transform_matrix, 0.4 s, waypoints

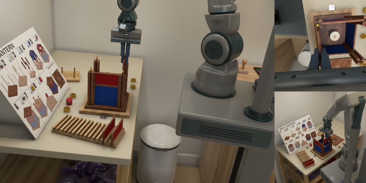R 408 -40 205, 0 0 -100, 99 14 0, 4. Base. Camera 171 1045 619, 14 -89 -44, -98 -20 8
matrix: -0.143 0.990 -0.002 0.408 0.990 0.143 0.003 -0.040 0.003 -0.001 -1.000 0.205; gripper: 0.004
base: 0.000 0.000 0.000

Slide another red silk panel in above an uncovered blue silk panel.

matrix: -0.142 0.990 -0.002 0.407 0.990 0.142 0.003 -0.041 0.003 -0.001 -1.000 0.196; gripper: 0.000
